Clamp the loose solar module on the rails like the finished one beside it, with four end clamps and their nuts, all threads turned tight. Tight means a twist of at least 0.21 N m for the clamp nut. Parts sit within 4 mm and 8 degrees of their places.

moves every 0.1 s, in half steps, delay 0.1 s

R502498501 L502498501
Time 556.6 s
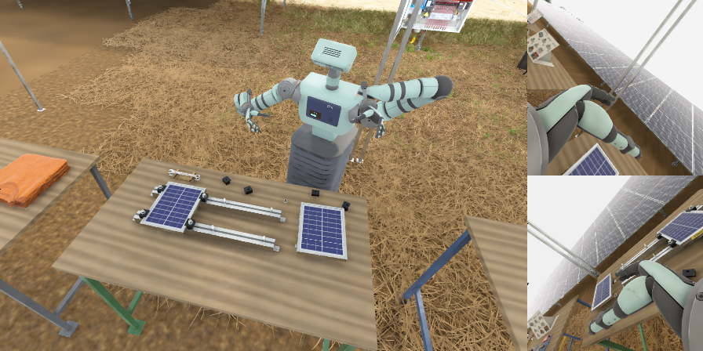C544 R503671517587504451452522415080t513490603i518589604m503590605e479712615 L592627444432516429428495569081t513510603i518411604m503411605e676613497

R502504501e491488513 L500506500e495492513
R500518500e477478529 L500520500e488490534
R499530502e473482533 L500530500e486502542
R499528502e476486528 L501526503e490510540
R504514502e482482520 L504512505e492504539
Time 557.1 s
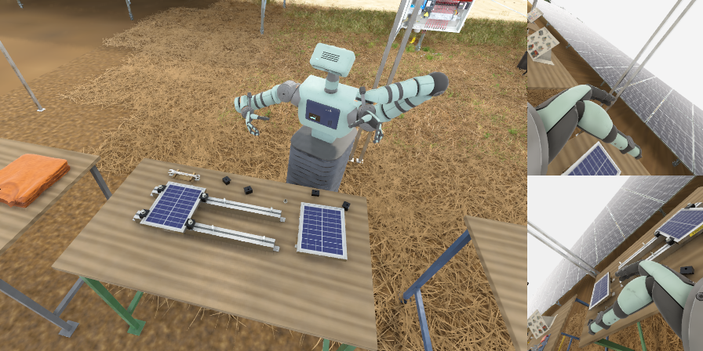C544 R503677517587504451452522415080t513490603i518589604m503590605e474708622 L591634444431516429428496569081t513510603i518411604m503411605e674613505

R505500503e491480513 L506498506e494494528
R504494505 Le495492513
hold
hold
hold
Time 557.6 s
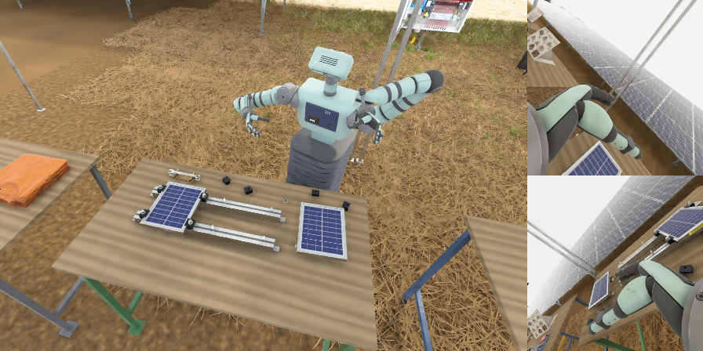C544 R503677517587504451452522415080t513490603i518589604m503590605e473706624 L592633445432516429427495569081t513510603i518411604m503411605e673613509

R500504496507504499500t500505501i500495501m500494500
R500510488516508495500t500511501i500489501m500489500
R499518481531514494500t500511501i500488501m500488500
R497528473543520492500t500512500i500489500m500488500
R493532467550524488500t500511500i500489500m500488500
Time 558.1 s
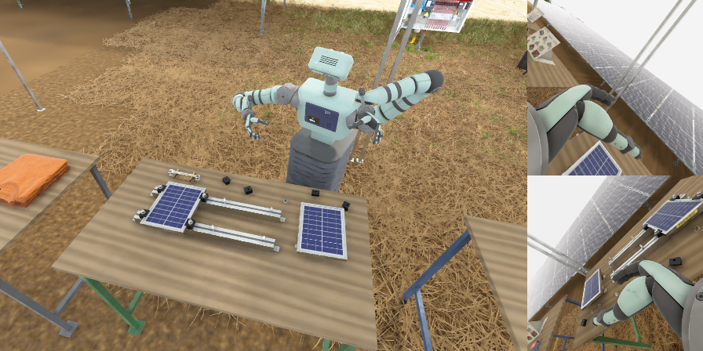C544 R502682512583511445446542427062t513502605i518576606m503577605e468695622 L592633444432516429427495569081t513510603i518411604m503411605e673613509

R491532463551526489500t500503500i500499500m500499500
R491532463553526490500t501513499i500492499m500495499
R490534465554524489500t500504500i500497500m500496500
R490534465554522489500t500509500i500494500m500495500
R492532461556522490500t499498500i500500501m500499500
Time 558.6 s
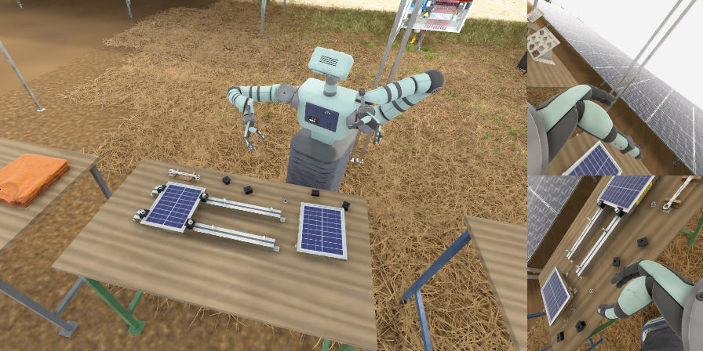C544 R499692503573530438441573466043t513513604i518567605m503569605e462683609 L592634444432516429427495569081t513510603i518411604m503411605e673612509

R494532460556520490500i500501500m500499500
R494534460554516489500t500497500i500501500
R492534461554514489500
R492530464550514488500
R496520475536510492500
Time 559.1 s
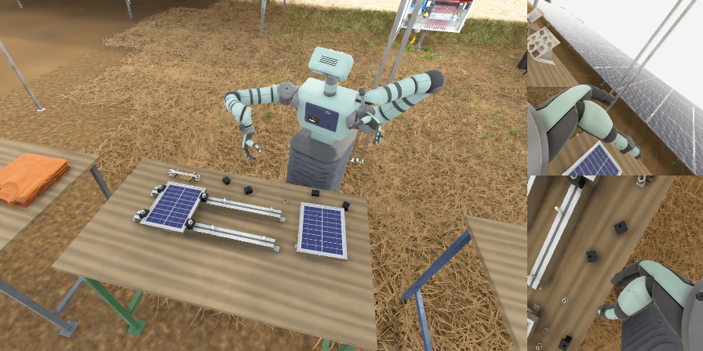C544 R496703492568552449449584517043t513511605i518568606m503567605e461677583 L592634444432516429427495569081t513510603i518411604m503411605e673613509

R497512485523506496500
R498504495513504498500
hold
hold
hold
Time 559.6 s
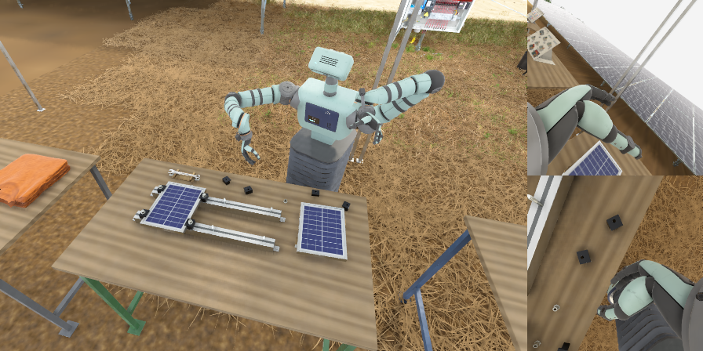C544 R495706489568557454453582533043t513511605i518568606m503567605e464675573 L592634444432516429427495569081t513510603i518411604m503411605e673613509

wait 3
R503496504
hold
hold
R502496501
hold
L504496500
L515496494503496506500
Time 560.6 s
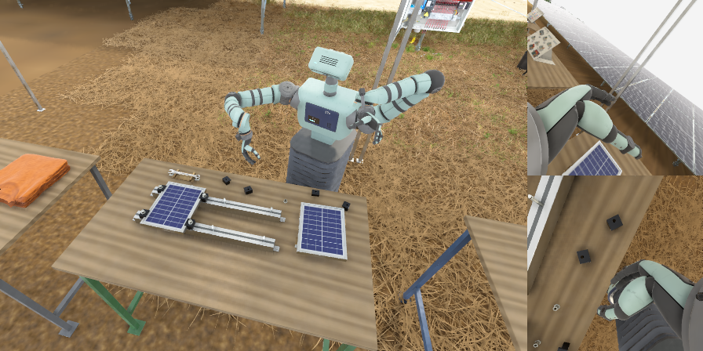C544 R496706489568557454453582532043t513511605i518568606m503567605e464675573 L592634444432516429427495569081t513510603i518411604m503411605e673613509

L533498482512492516500
L551502469522488523500
L566514459531486531500
L567532452542486536500
L556556451553490540500
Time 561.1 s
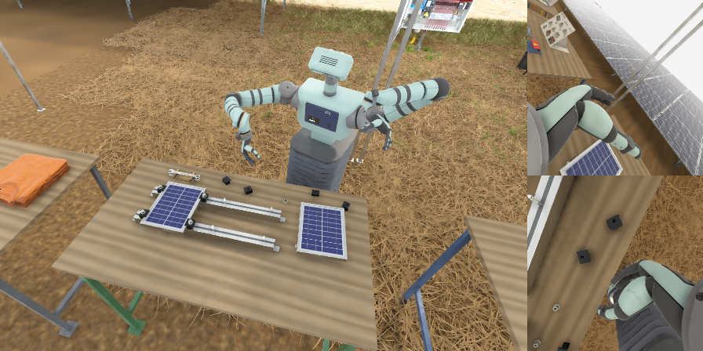C544 R496706489568557454453582532043t513511605i518568606m503567605e464675573 L604636436435517426425468558081t513510603i518411604m503411605e685625501

L529580455564498542500e534598421
L493604462572510535500e512608406
L455624469573526521500e485610398
L419634481566542509500e459606396
L387630502556554501500e433584402
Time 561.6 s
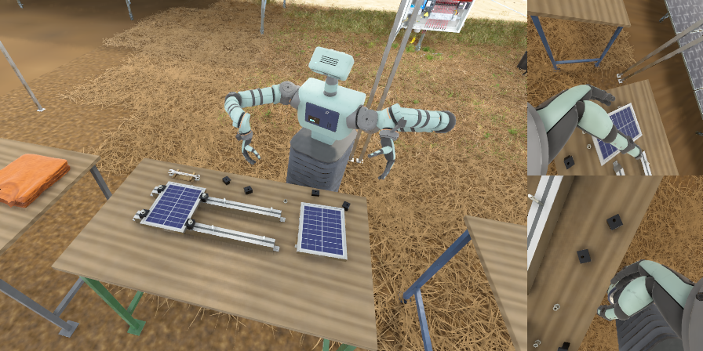C544 R496706489568558454452582532043t513511605i518568606m503567605e464674573 L601664425421538452446420527081t513510603i518411604m503411605e685653477

L369620527546560495500e409566407
Re501508498 L364606549537564491500e396548420
L369590565530562487500e390532435
L384574571521558486500e386514449
L405558569514550487500e400500466
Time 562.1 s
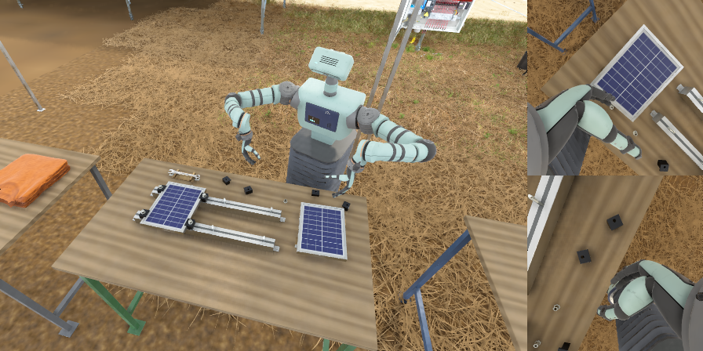C544 R496706489568558454453582533043t513511605i518568606m503567605e464675573 L569694436415551512452415522081t513510603i518411604m503411605e664664459

L430546562509542487500e414496478
L451532548506532489500e434496487
L471518532501520494500e454496493
L487508516499510497500e479496497
Le489500499
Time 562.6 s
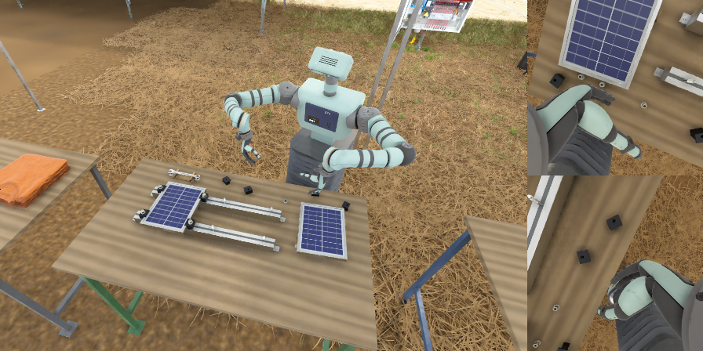C544 R496706489568557454453582532043t513511605i518568606m503567605e464675573 L551706451432557546452418532081t513510603i518411604m503411605e642663454

hold
hold
hold
hold
L504494502
hold
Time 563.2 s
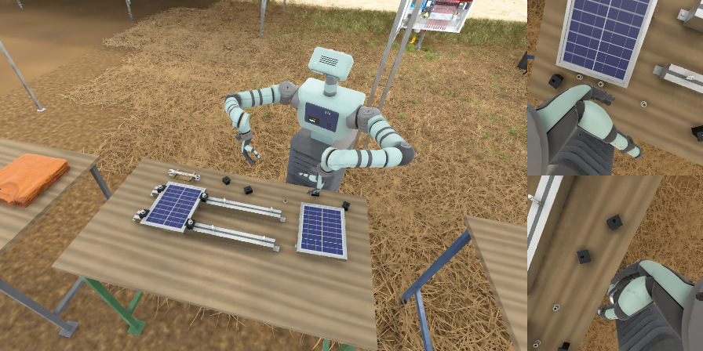C544 R496706489568557454453582532043t513511605i518568606m503567605e464675573 L551706451432557546453418532081t513510603i518411604m503411605e643663454

L503494504
hold
hold
hold
B505501507
B515503521
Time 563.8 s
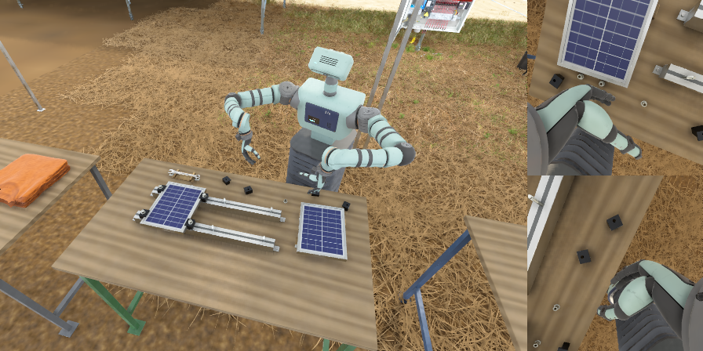C544 R496706489568557454453582532043t513511605i518568606m503567605e464675573 L551706451432557546453418532081t513510603i518411604m503411605e643663454

B526506537
B536508550
B543510560
B547511566
L505496503 B548512568
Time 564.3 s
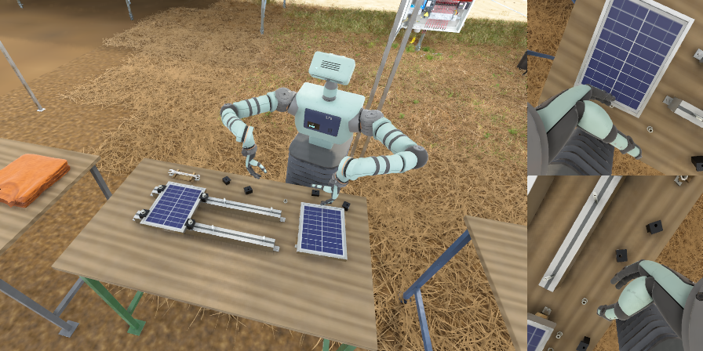C544 R505706460574557465448582525043t513511605i518568606m503567605e461675538 L565706431426558535448418525081t513510603i518411604m503411605e655663447

B547512567
B543511561
B536509551
B527506538
L500494509500500500500 B516503524
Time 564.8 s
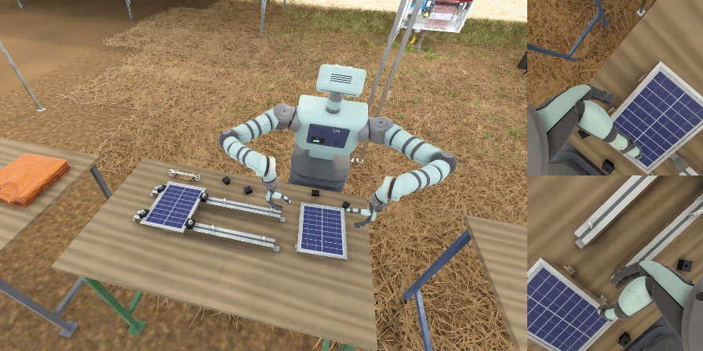C544 R529706417580558484444582512043t513511605i518568606m503567605e467675484 L594706404420557517444418512081t513510603i518411604m503411605e678663441

hold
hold
L496494507
hold
hold
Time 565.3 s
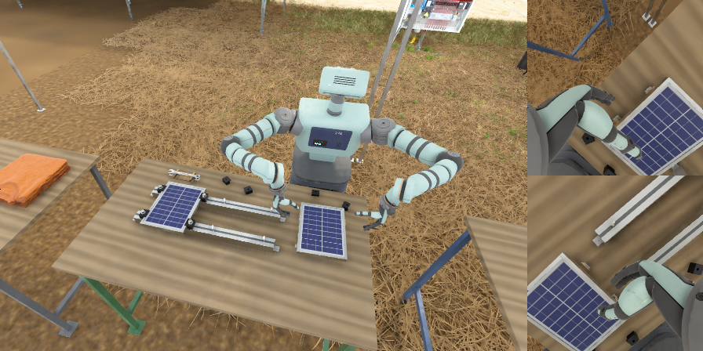C544 R534705412581557487443582509043t513511605i518568606m503567605e469675475 L600705402419557513443418510081t513510603i518411604m503411605e682663441

hold
hold
hold
hold
hold
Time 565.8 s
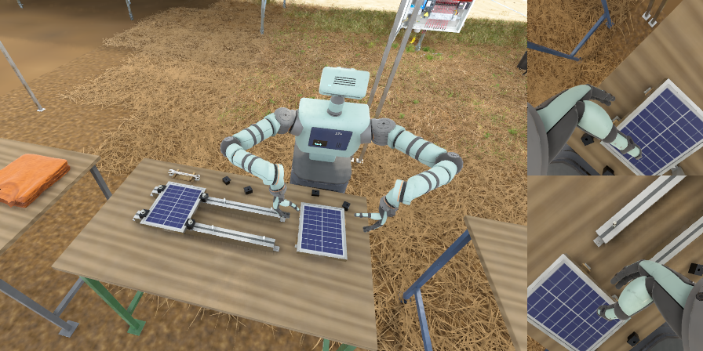C544 R534706411581557487443582510043t513511605i518568606m503567605e469675475 L600706400419557513443418509081t513510603i518411604m503411605e682663441

R502500501 L499500502t500497501i500503501m500504500
R502504501 L499504502t500491501i500509501m500509500
R503510504 L498510504t500488501i500511501m500512500
R504514505 L497512505t500488500i500512500m500512500
R504514505 L497514505t500489500i500510500m500512500
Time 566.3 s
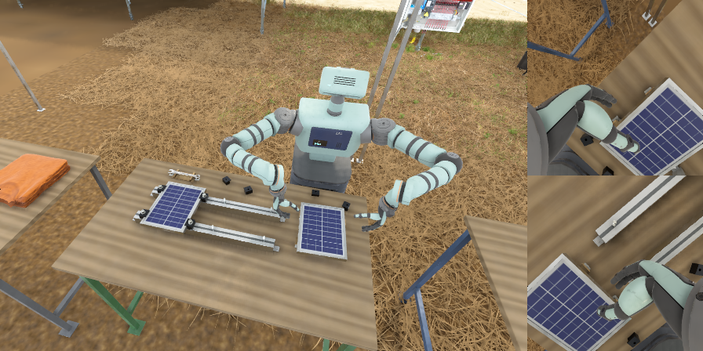C544 R534708412581557487443582510043t513511605i518568606m503567605e469677475 L599708401419557514443418509067t513500605i518421606m503421605e682664441

R504516505 L496516503t500496500i500501500m500503500
R504516505 L496516503t500491500i500505500m500504500
R503516504 L497516505t500498500i500501500
R503518504 L497516505t500496500i500504500m500505500
R504518505 L495516504t500498500i500501500m500501500
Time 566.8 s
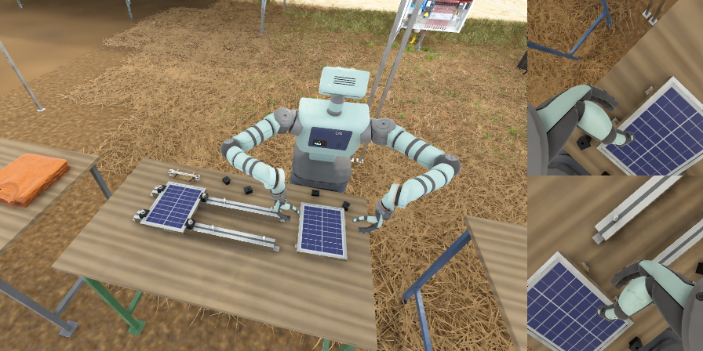C544 R535713412581557487443582510043t513511605i518568606m503567605e469680475 L598713401419557514443418509049t513490605i518429606m504429605e681667440

R504516505 L495516504t501486498i500508499m500504499
R504516505 L498516504t500499500i500501500m500502500
R505516503 L498516504t500495500i500504500m500503500
R505516503 L495516504t499506500i500499500m500500501
R510518503 L491518504m500499500
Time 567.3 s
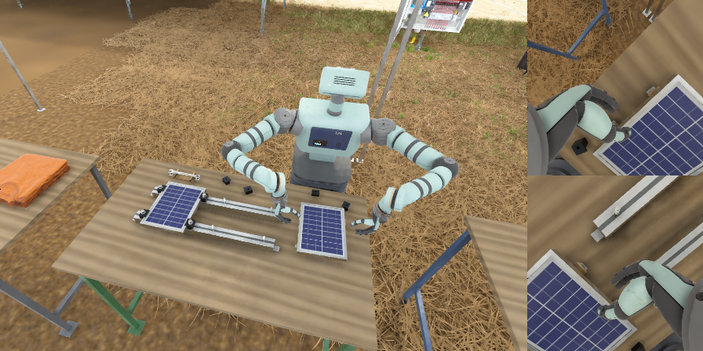C544 R536718413581557487443582510043t513511605i518568606m503567605e470682475 L597718402419557513443418509039t513485604i518433605m504433605e681669440

R515520501 L485520506m500499500
R522522498 L478522506t500502500
R529522497 L474522506
R529522497 L471520507
R529520497 L473518508
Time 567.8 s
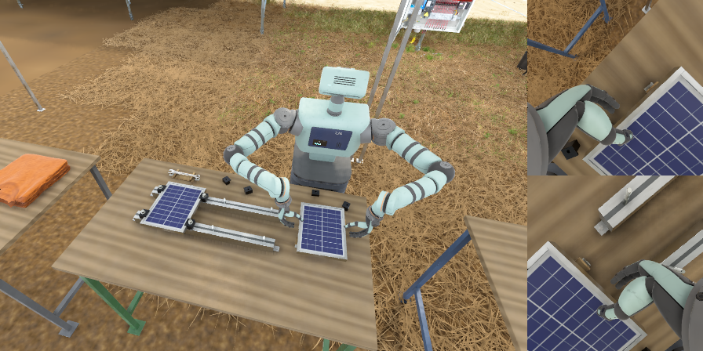C544 R542725412581557487443582510043t513511605i518568606m503567605e473687472 L591725403419557514443418509044t513489604i518433605m504432605e676673437

R523514499 L478514506
R513508500 L486508504
L494502503
R503498504
hold
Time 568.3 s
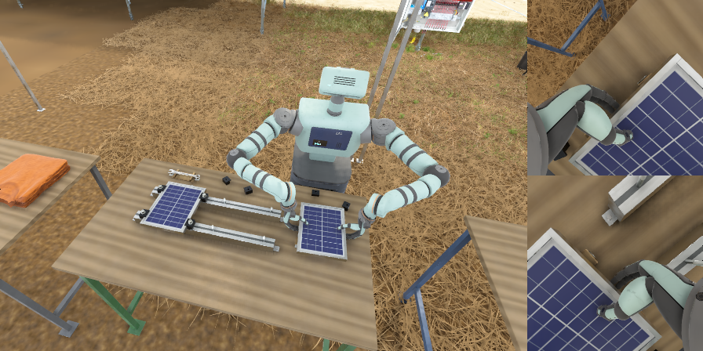C544 R546728411581557487443582510043t513511605i518568606m503567605e475689471 L587728404419557514443418509044t513489604i518433605m504432605e674675436

hold
hold
R500496500t500505500i500495500m500495500 L504498502t500495500i500505500m500505500
R499494497498500499500
Rt500505500i500495500m500495500 Lt500495500i500505500m500505500
Rt500505500i500494500m500495500 L501498503t500496500i500505500m500505500
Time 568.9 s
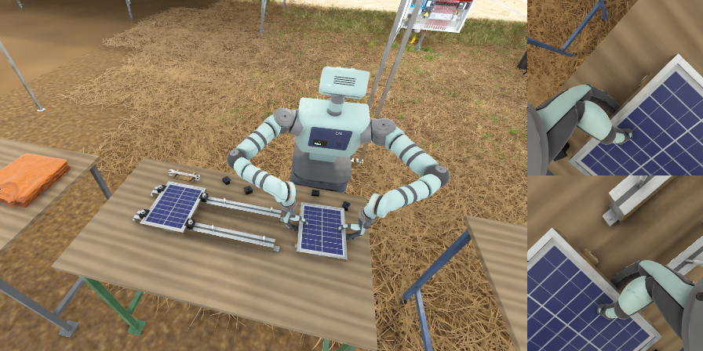C544 R546728411581557487444582509037t513514605i518564606m504564605e475689471 L588728404419557513443418509037t513486604i518436605m504436605e674675436

R501498503t500504500i500493500m500495500 Lt500496500i500505500m500505500
Rt500504500i500493500m500495500 Lt500496500i500505500m500505500
Rt500504500i500493500m500495500 Lt500496500i500505500m500505500
Rt500505500i500493500m500495500 Lt500496500i500505500m500505500
Rt500505500i500498499m500495500 Lt500496500i500505500m500505500
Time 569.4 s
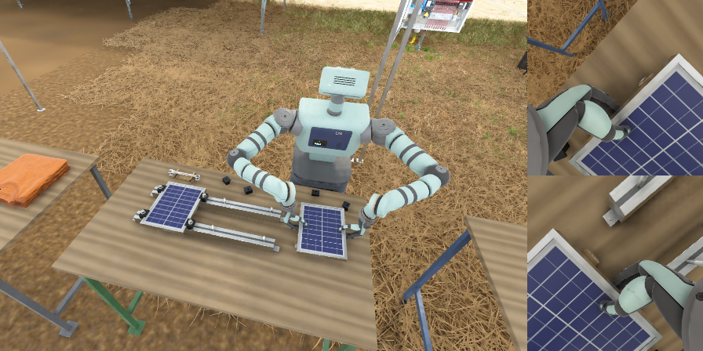C544 R546728411581557486444582509023t513520605i518555606m504557605e475689471 L588728404419557513443418509025t513480604i518443605m504443605e674675436

Rt500505500i500499499m500495500 Lt500496500i500503500m500505500
Rt500505498i500493498m500499499 Lt500496500i500499500m500500499
Rt501516495i499485496m500495498 Lt500495499i500505499m500502499
Rt502525490i499478492m500491496 Lt501485495i499512496m500506497
Rt503527489i499478491m500490496 Lt503475490i499519493m500511496
Rt503527489i498478491m500490496 Lt503474489i499520492
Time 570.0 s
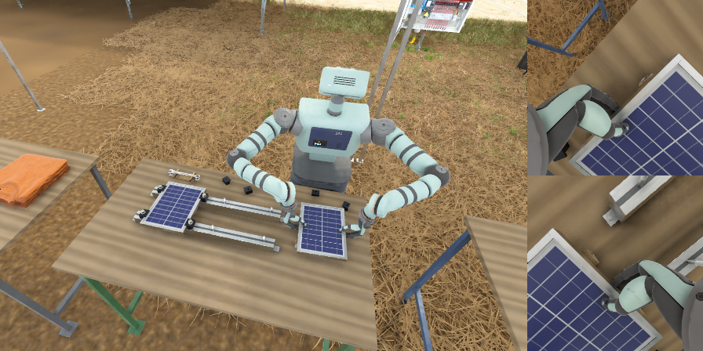C544 R546728411581557486444582509015t513525604i519552606m503553605e475689471 L588728404419557513443418509017t513476604i518447605m504446605e674675436

Lt503474489m501512495
L501496503498498499500i500520492
R500494504
hold
hold
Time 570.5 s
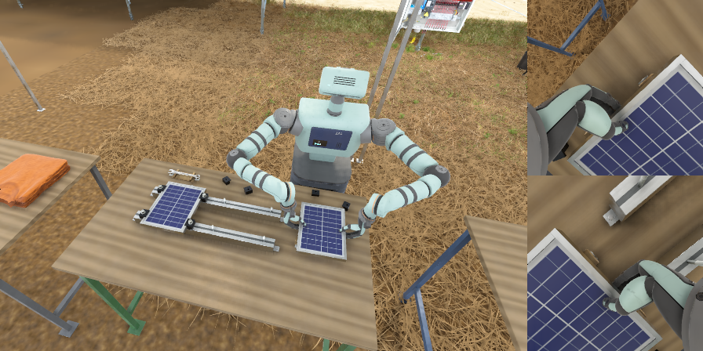C544 R546728411582556486444583509014t512525604i515552606m502552605e475689471 L587728404419557513444418509014t514474604i523448605m505447605e674676436

hold
R499492502 L501492503
R499484502 L501486503
R501470503 L501470503
R501454503 L503456504
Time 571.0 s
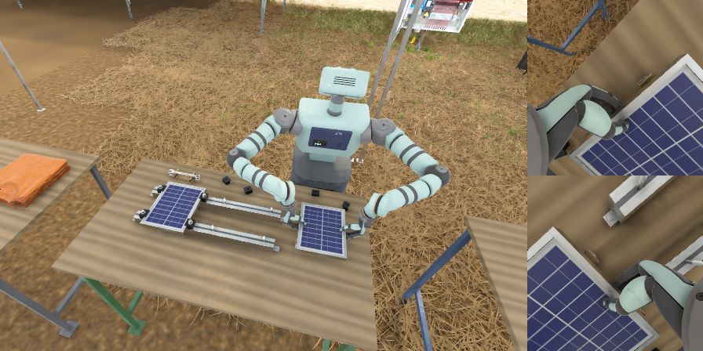C544 R546726411582556486444583509014t511525604i515551606m502553606e475688471 L587727403419557513444418509014t514475604i524449605m505447606e674675436

R500442504 L503442504
R500436504m501489494 L501436503
R499446502 L501448503t504474489i492519491
R499464502 L501464503
R499480502e506498494
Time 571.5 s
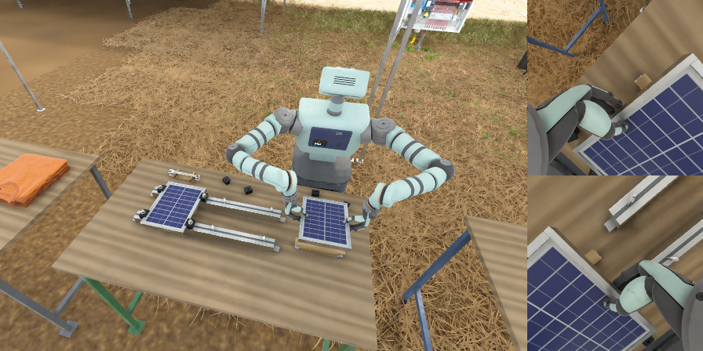C544 R546712411581556486444583509014t510525604i515551605m502553606e475680469 L588713404419557513444418509014t513475604i525450605m505447606e675667437

L501492503
Lt505473488i491519490
R500496504501500503500t508527488i501480491
R500496504 L501496503
B501494500
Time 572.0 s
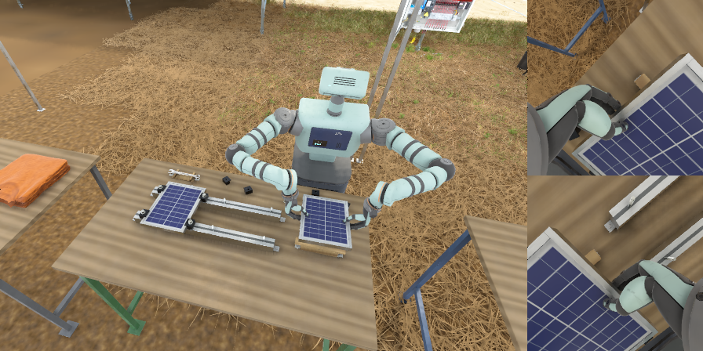C544 R546712411581557486444582509014t511525604i517551606m502553605e475681469 L588712404419557513444418509014t513474604i521449605m505447606e675667437

Lt507474489i496520491 B501484499
B502472498
B503461496
L489494503498500495500 B503452495
B503444495
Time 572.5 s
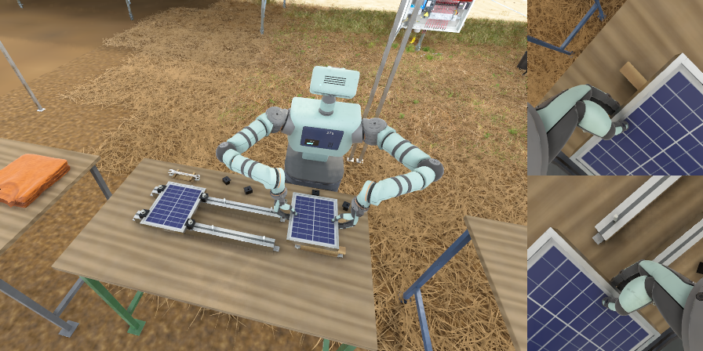C544 R532712412581557486444582510014t513525604i519551606m503553605e463681471 L573712405419557513444418510014t514474604i520448605m505447606e662667437

B504439495
B504437495
L503496504 B504436495
B504436495
B504440495
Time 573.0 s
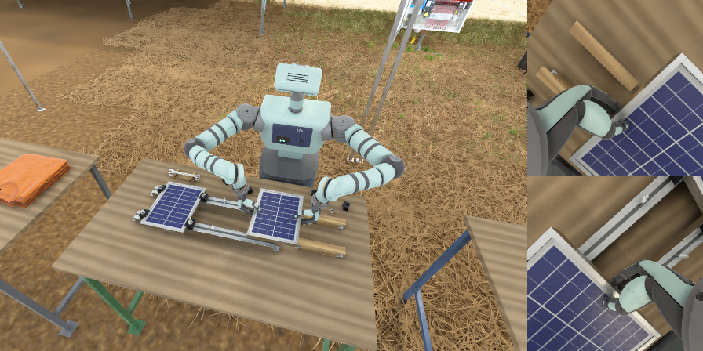C544 R495712417581557484444582511014t513525604i519551606m503553605e429681477 L536712409419557515444418511014t514474604i520448605m505447606e628667439

B504446495
B503453495
B502463497
B502473498
B501485499
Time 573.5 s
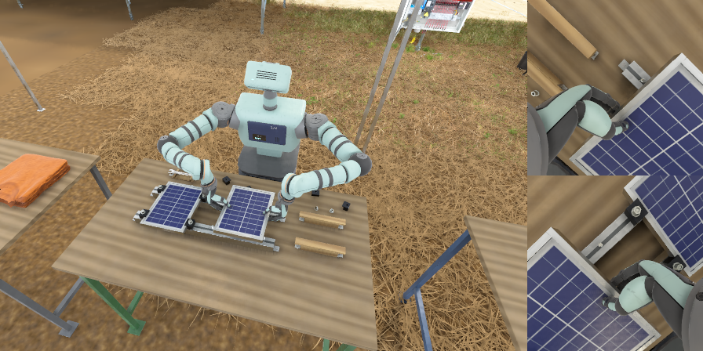C544 R466712421581556483445583512014t513525604i519551606m503553605e401681482 L507712412420558516444418512014t514474604i520448605m505447606e599667441

L509496500
Rt504526489
hold
hold
hold
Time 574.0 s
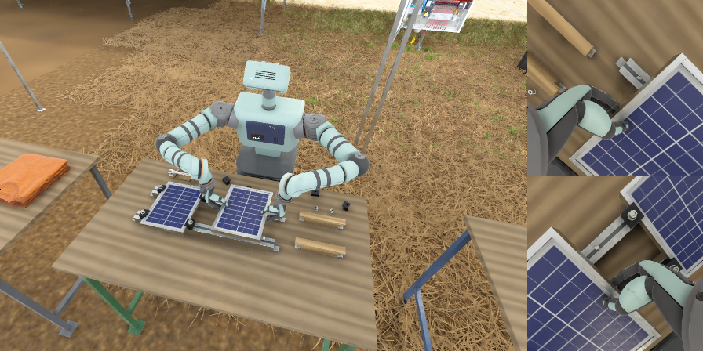C544 R466712422581557483444582512014t513525604i519551606m503553605e397681483 L507712412419557516444418512014t514474604i520448605m505447606e595667442

hold
hold
hold
R503500504 L503500504
R500508504 L502508505
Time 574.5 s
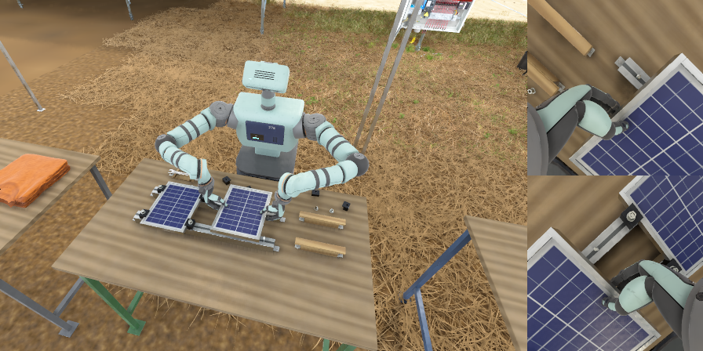C544 R465712422581557483445582512014t513525604i519551606m503553605e397681483 L506713413420557516444418512014t514474604i520448605m505447606e594667442

R497516505500500500500 L499516506
R497524505 L499524506
R499532506 L500532504
R500536504 L503538504
R500536504 L503536504
